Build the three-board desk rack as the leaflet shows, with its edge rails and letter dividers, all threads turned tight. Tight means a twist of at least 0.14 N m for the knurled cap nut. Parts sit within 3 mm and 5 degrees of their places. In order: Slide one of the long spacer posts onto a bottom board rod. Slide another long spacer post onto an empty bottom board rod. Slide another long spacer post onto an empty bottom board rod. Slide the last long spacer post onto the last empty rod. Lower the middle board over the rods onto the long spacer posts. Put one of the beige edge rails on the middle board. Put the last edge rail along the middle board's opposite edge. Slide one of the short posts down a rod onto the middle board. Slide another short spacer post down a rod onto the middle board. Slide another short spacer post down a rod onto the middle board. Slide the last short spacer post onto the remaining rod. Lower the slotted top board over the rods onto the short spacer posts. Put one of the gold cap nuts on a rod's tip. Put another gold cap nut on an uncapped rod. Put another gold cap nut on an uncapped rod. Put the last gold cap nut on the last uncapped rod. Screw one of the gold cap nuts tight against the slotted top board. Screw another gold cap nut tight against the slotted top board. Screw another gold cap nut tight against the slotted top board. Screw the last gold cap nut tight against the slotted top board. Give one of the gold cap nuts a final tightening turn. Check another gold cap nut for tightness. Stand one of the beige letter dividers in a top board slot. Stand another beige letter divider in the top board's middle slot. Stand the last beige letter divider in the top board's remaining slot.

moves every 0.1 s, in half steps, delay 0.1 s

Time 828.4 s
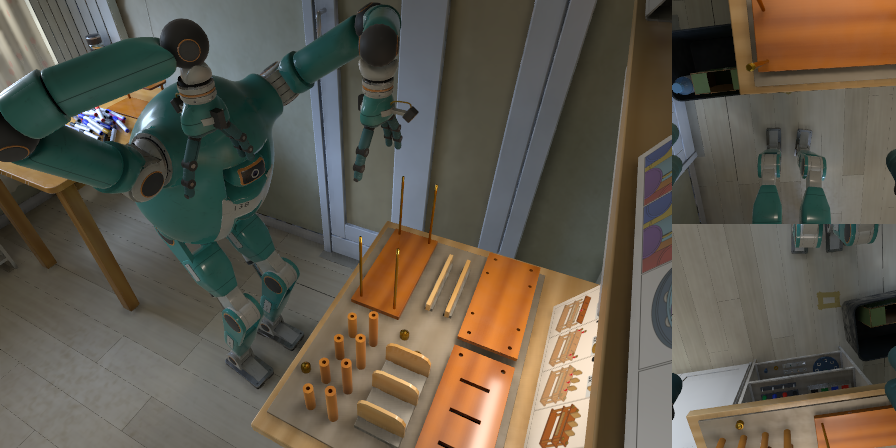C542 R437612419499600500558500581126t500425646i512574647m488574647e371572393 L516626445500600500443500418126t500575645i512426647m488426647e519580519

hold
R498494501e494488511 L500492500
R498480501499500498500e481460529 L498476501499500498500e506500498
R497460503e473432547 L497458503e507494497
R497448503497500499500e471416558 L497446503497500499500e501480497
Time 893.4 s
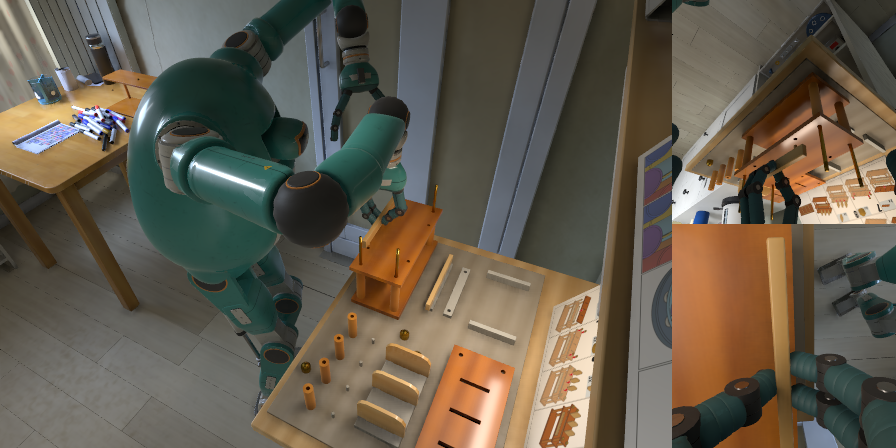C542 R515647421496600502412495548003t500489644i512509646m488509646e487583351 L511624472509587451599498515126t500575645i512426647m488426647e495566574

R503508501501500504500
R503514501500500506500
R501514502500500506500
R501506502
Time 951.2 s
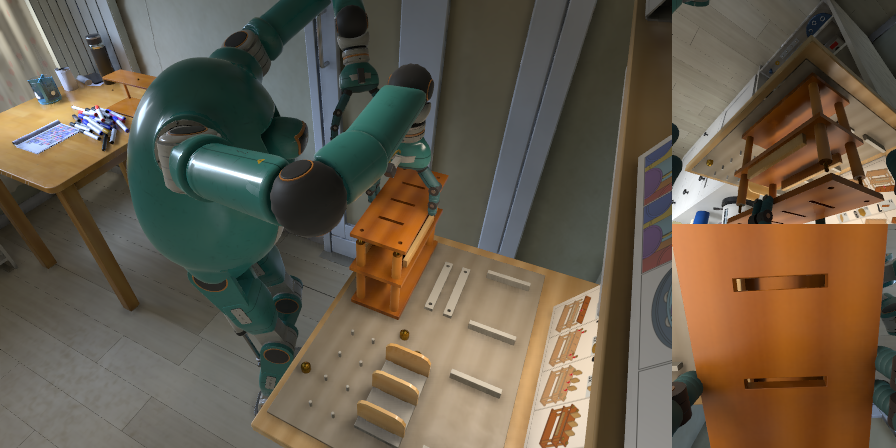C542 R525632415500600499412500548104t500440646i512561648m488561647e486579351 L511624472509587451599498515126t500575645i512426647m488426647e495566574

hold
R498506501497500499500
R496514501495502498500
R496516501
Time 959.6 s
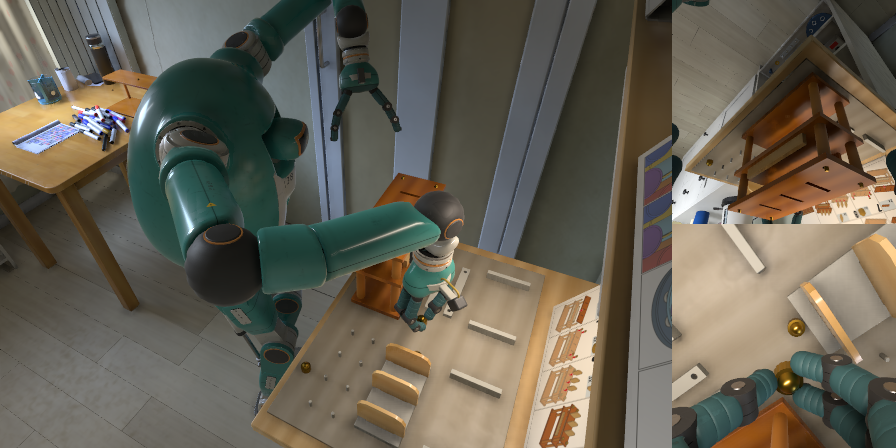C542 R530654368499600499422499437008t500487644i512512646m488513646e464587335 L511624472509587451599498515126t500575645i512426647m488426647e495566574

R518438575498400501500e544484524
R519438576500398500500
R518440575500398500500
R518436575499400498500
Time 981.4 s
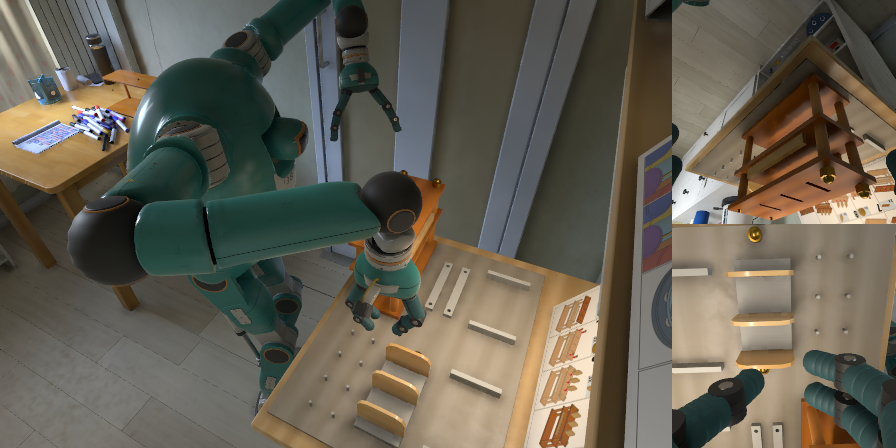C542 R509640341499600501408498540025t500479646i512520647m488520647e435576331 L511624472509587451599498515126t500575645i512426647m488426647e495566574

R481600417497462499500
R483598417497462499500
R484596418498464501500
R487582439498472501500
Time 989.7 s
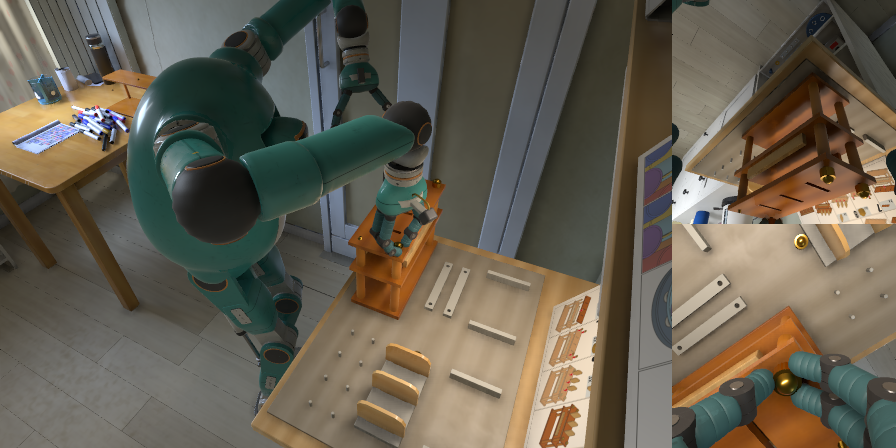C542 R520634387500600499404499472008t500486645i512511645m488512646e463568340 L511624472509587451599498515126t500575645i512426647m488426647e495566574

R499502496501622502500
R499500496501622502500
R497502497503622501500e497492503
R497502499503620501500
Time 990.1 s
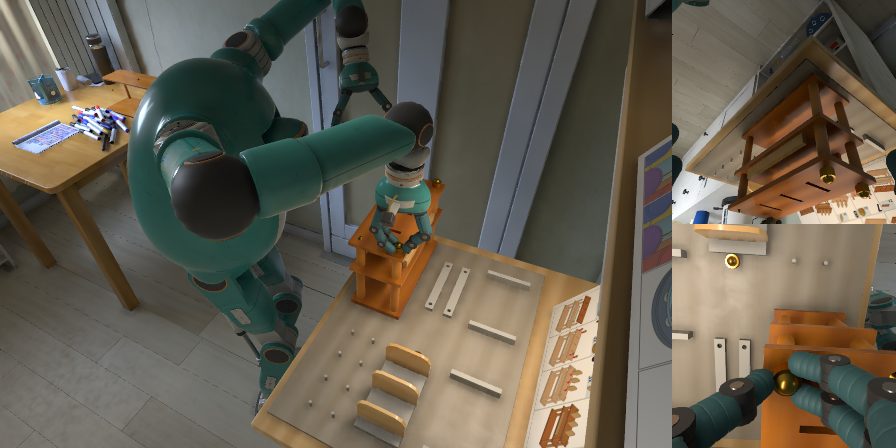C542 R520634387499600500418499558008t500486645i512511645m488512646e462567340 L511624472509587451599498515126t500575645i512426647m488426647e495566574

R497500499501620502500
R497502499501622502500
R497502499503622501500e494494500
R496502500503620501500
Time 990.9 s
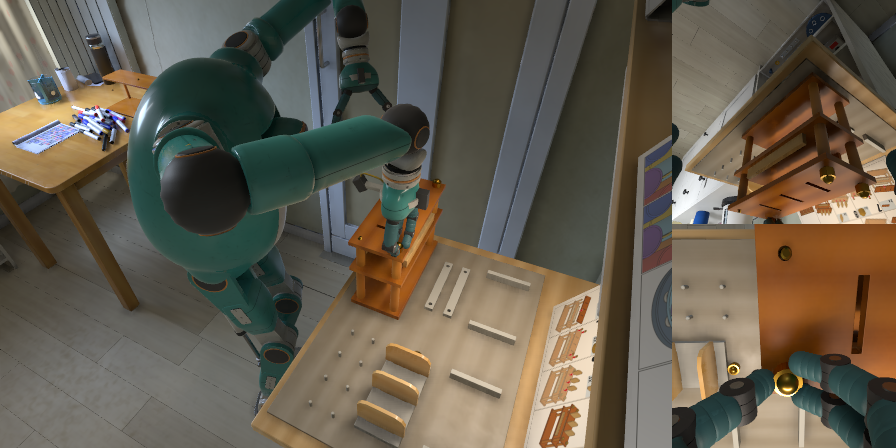C542 R519634387500600501546499589008t500486645i512511646m488512646e461566340 L511624472509587451599498515126t500575645i512426647m488426647e495566574

hold
Rt500506498i500497499m500496498
Rt500499500i500499500m500499500
Rt500498500i500501500m500501500
Rt500497500i500503500m500503500
Rt500497500i500504500m500504500
Rt500495500i500507500m500507500
Ri500507500m500507500
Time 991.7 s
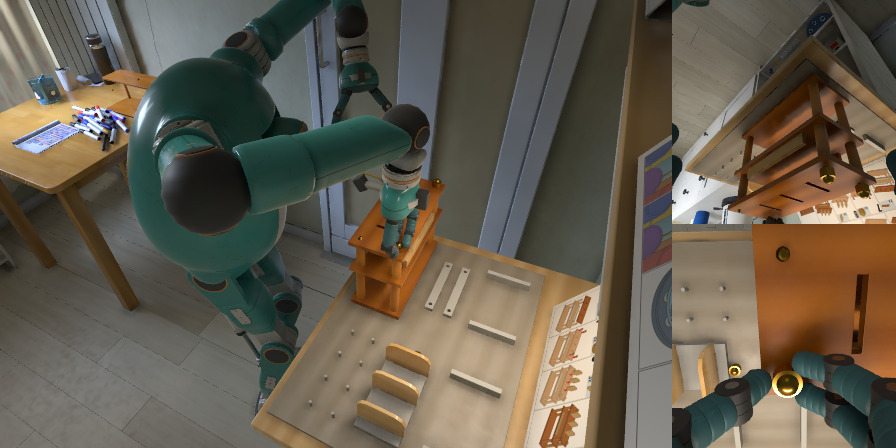C542 R519635387500600501546499589016t500483645i512515646m488516646e461566340 L511624472509587451599498515126t500575645i512426647m488426647e495566574

Rm500504500
Ri500502501
Ri500501501
R500484500t500499501
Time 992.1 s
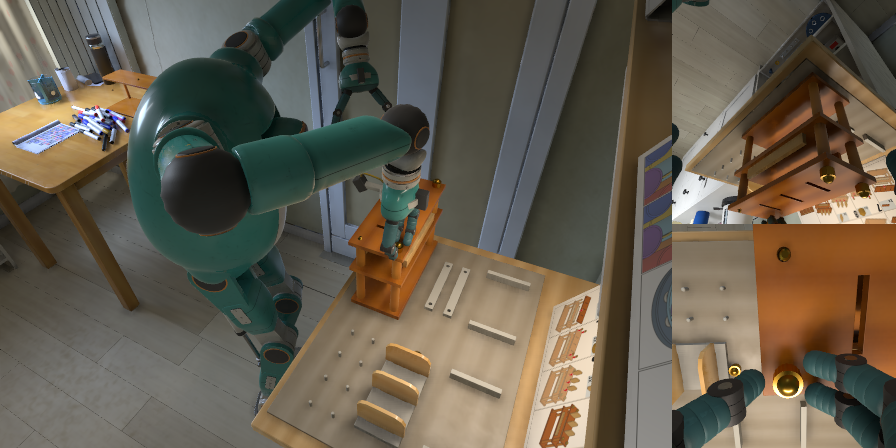C542 R519634387500600501546499589024t500479645i512520646m488521646e461566340 L511624472509587451599498515126t500575645i512426647m488426647e495566574

R500456500e496484506
R503450490502494499500
R508468476504480500500
R515490456505462502500
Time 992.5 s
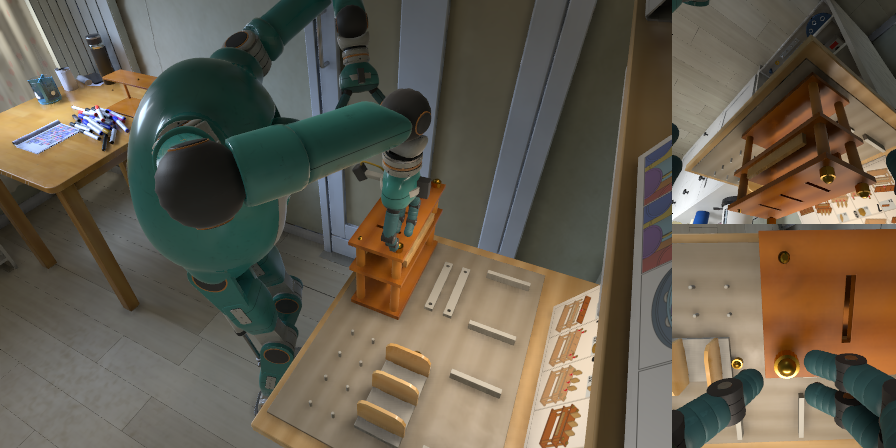C542 R520627386500600502542498591026t500478646i512521647m488521646e458564340 L511624472509587451599498515126t500575645i512426647m488426647e495566574

R522502436508444503500
R525530432509426507500
R523568442509408512500
R519600454506398515500e552524512
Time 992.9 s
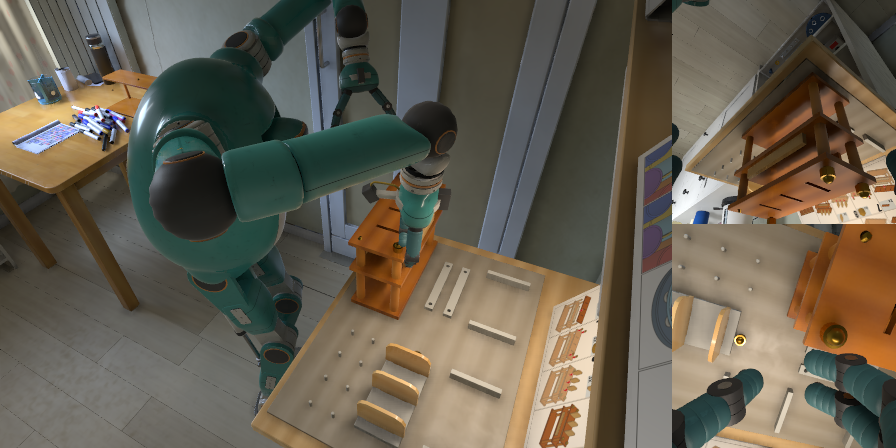C542 R524630373492599508498492600026t500478646i512521647m488521646e461569339 L511624472510587451599498515126t500575645i512426647m488426647e495566574

R517618459506392515500
R515624460506388515500
R513624461505390518500
R512608470503408514500
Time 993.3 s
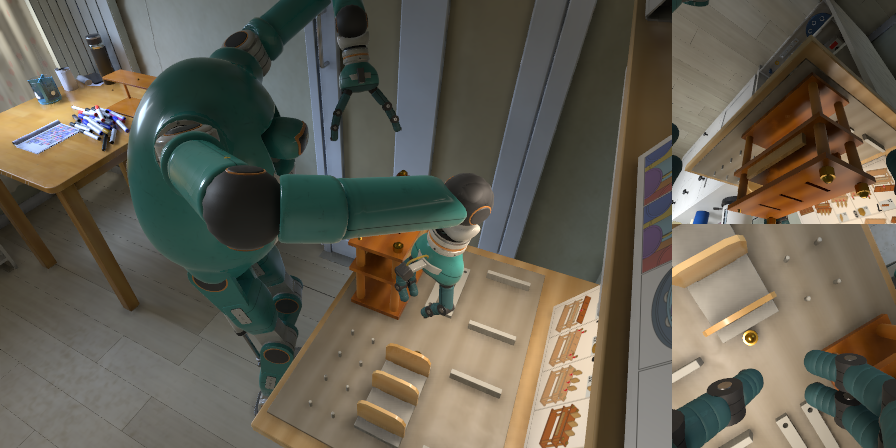C542 R527655364475597501429482568026t500478646i512521647m488521646e475578343 L511624472509587451599498515126t500575645i512426647m488426647e495566574

R508586482504438509500
R505552490501468504500
R500522496500488500500
hold
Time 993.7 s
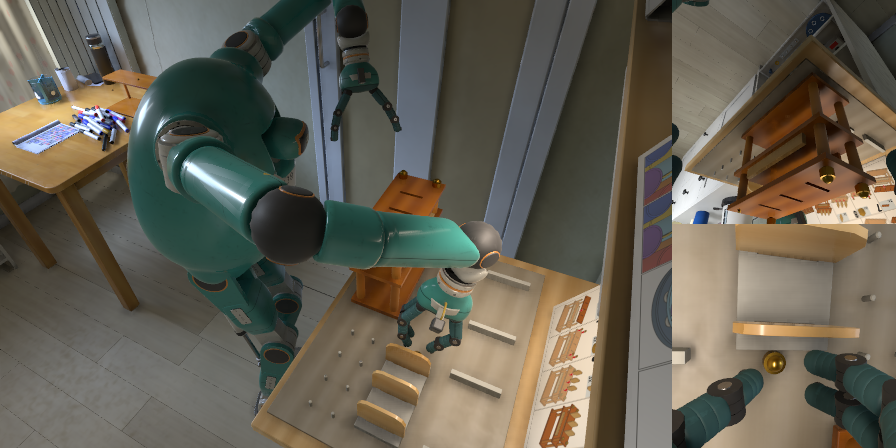C542 R529671361470595492410475535026t500478646i512521647m488521646e480584345 L511624472509587451599498515126t500575645i512426647m488426647e495566574

R500500500500500500500
hold
R500500500
R500510500
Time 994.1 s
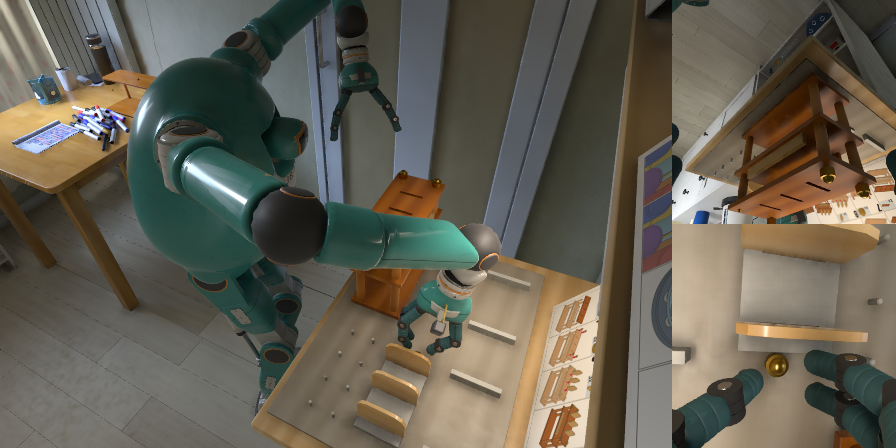C542 R529671361470595492410475535026t500478646i512521647m488521646e480584345 L511624472509587451599498515126t500575645i512426647m488426647e495566574

R500526500
R497538499
R500536500
R500526500
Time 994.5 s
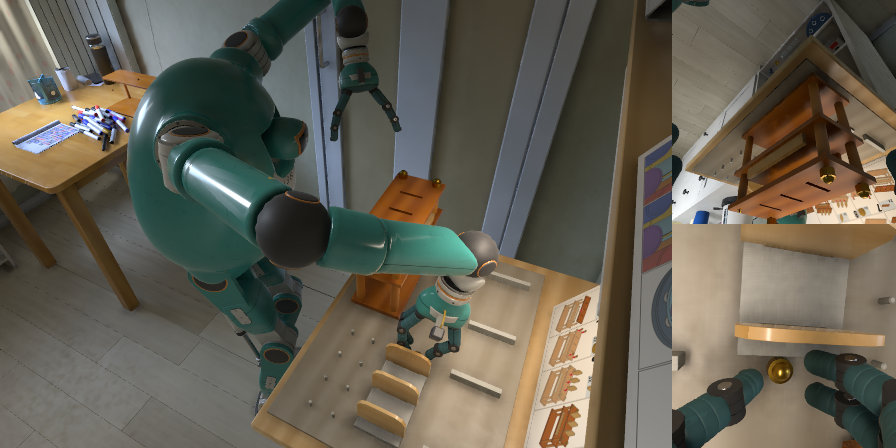C542 R529677360470595492410475535026t500478646i512521647m488521646e482588346 L511624472509587451599498515126t500575645i512426647m488426647e495566574

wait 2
R498504501t500499500
hold
Rt500504500i500495500m500496500
R498502501
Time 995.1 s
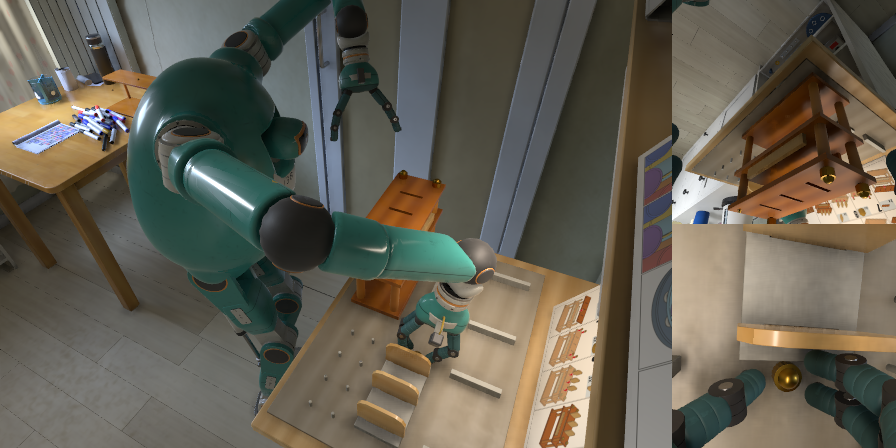C542 R529679360471595492410475535024t500480645i512521647m488521646e482588346 L511624472509587451599498515126t500575645i512426647m488426647e495566574

Ri500495500m500496501
R498500501t500501500i500498499m500499500
Rt500505498i500495498m500495498
Rt500510496i500492497m500492497
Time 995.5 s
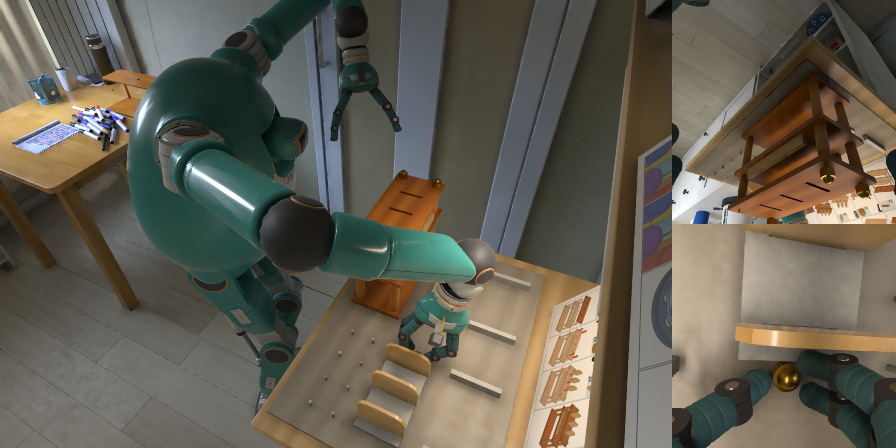C542 R529679361470595492410475535016t500483645i512516646m488517647e482588346 L511624472509587451599498515126t500575645i512426647m488426647e495566574

Rt500509497
Rm500496499
Rt500497502i500501501m500501501
hold
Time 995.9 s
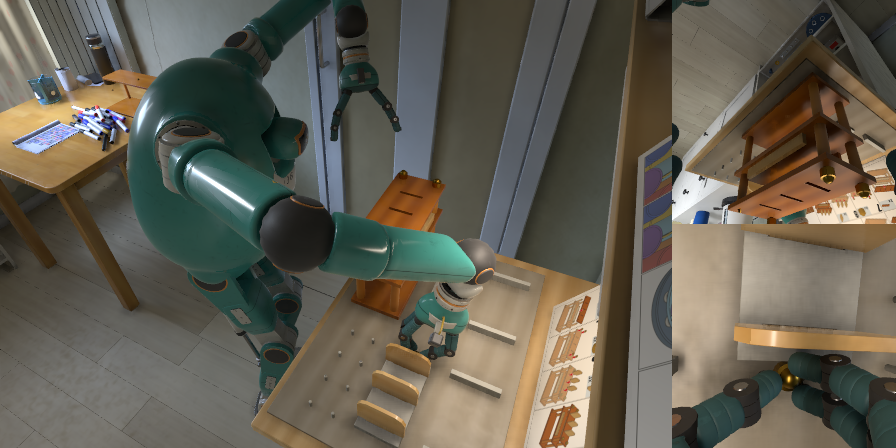C542 R529679361470595492410475535004t500490643i512511645m488512645e482588346 L511624472509587451599498515126t500575645i512426647m488426647e495566574

R501500502501500497500
R500500506502500495500
R501502508502498489500t500498501i500502501m500501501
R501502508505498481500e475484484
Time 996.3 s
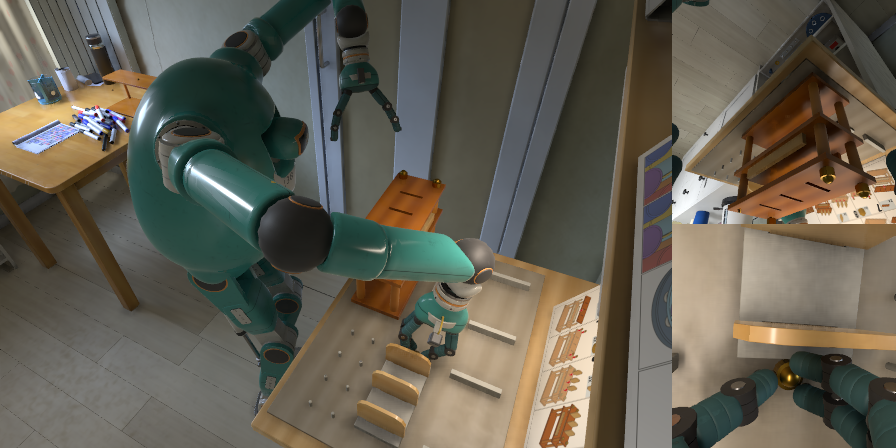C542 R529679361473596493409477535008t500487644i512512646m488513646e480587344 L511624472509587451599498515126t500575645i512426647m488426647e495566574

R498502507509498473500i500501501
R497504508512498463500t500497500i500503501m500502500
R498504507509498469500i500503501m500501500
R500500504506498483500t500498500i500503501m500501500
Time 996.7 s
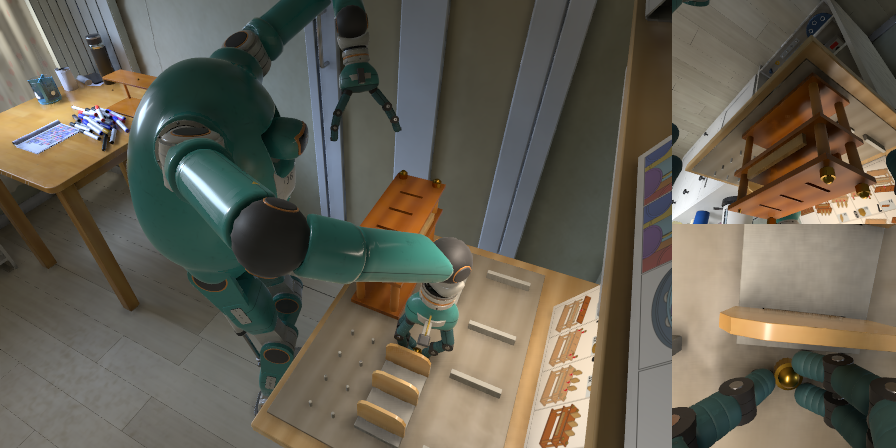C542 R529679363494600499406495532013t500484645i512514646m488515646e470584338 L511624472509587451599498515126t500575645i512426647m488426647e495566574

R501500502
hold
Ri500500499
hold
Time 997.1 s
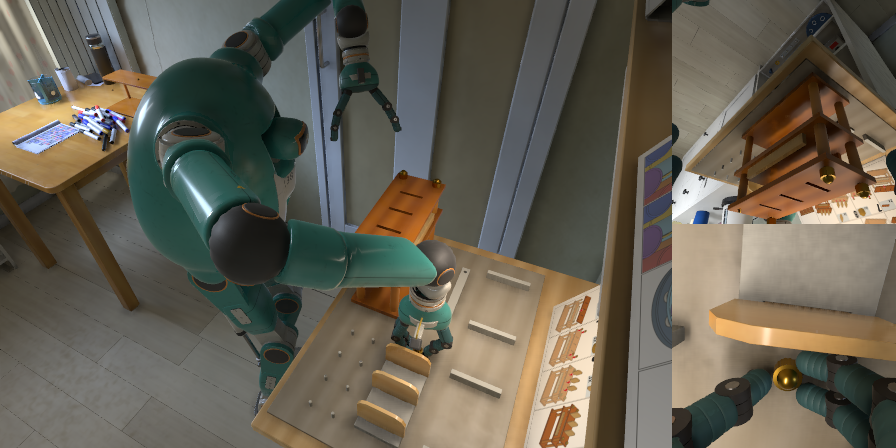C542 R529680363499600501405498532015t500483645i512516647m488515646e469584338 L511624472509587451599498515126t500575645i512426647m488426647e495566574

Rt500502500i500496499m500498500
Ri500498500
Rt500501500i500499500m500499500
Rt500502500i500499500m500499500
Rt500505498i500496499m500496499
hold
Rt500505498
Rt500505498i500496498m500495498
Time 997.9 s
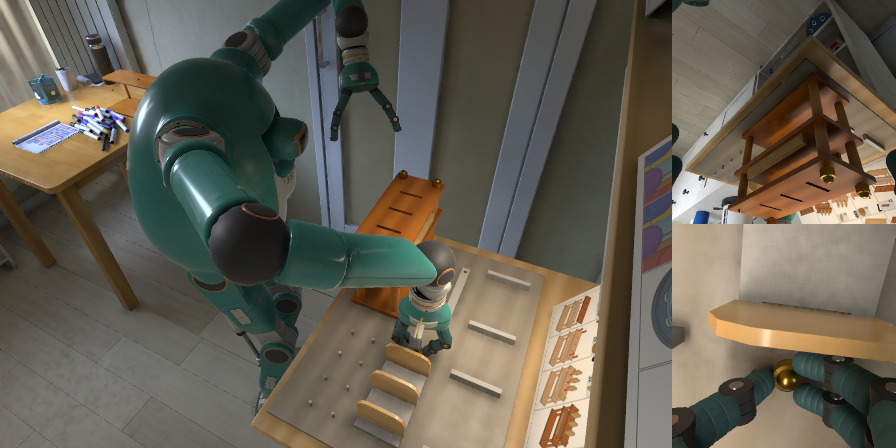C542 R529680363498600501405498532010t500486645i512513646m488513646e469584338 L511624472509587451599498515126t500575645i512426647m488426647e495566574

Rt500507498i500495498
Rt500507497m500494498
Rt500508497i500494498m500494498
Rt500508497m500493498
R500498500
R499476503500494500500t500508497i500494498m500493497
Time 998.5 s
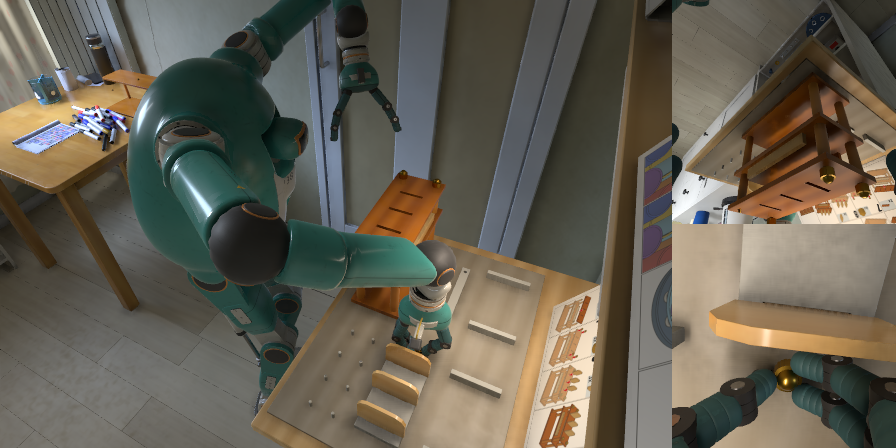C542 R529679363498600501405498532008t500487645i512512646m488512646e469584338 L511624472509587451599498515126t500575645i512426647m488426647e495566574

R499446503500486500500t500509497
R495428508500458500500t500508497
R490424512500428500500
R488428518500410500500
